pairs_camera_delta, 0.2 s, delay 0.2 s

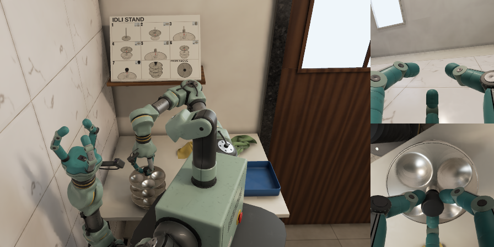R -159 191 1228, 1 86 51, -55 -42 72, 23, tips 0 -19 145, 17 9 145, -17 11 146. L -235 19 659, 17 -71 -68, 34 -61 72, 40, tips 0 28 146, 24 -14 147, -24 -14 146. Base. Camera 959, -2 -86 -51

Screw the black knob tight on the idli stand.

R: position x=+0 y=+1 z=+0 rotation rx=+0.9 ry=+51.3 rz=+30.4 grip=-14 thumb thumb_x=+0 thumb_y=+20 thumb_z=-11 index index_x=-27 index_y=-14 index_z=-18 middle middle_x=+29 middle_y=-18 middle_z=-20 | L: position x=+0 y=+0 z=+0 grip=+1 thumb thumb_x=+0 thumb_y=+0 thumb_z=+1 index index_x=+0 index_y=+0 index_z=+0 middle middle_x=+0 middle_y=+0 middle_z=+0
